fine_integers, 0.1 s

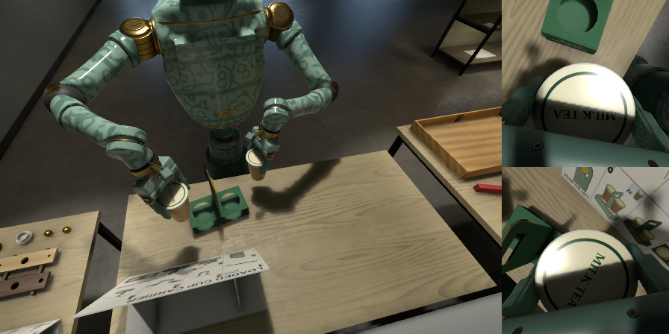R 537 -229 263, 21 26 -94, 80 -60 1, 91. L 394 52 177, 7 -33 -94, -98 -20 0, 90. Base. Camera 933 -121 826, -62 17 -77, 28 96 -1
53680,-22861,26263,-26468,-13247,-4672,9059,39380,5241,17687,22521,-18298,3877,9024,0,0,0

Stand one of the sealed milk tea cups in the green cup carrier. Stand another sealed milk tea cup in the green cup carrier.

53656,-22796,26388,-26479,-13254,-4660,8074,39357,5327,17798,22515,-18294,3886,8036,-1957,-2074,-376
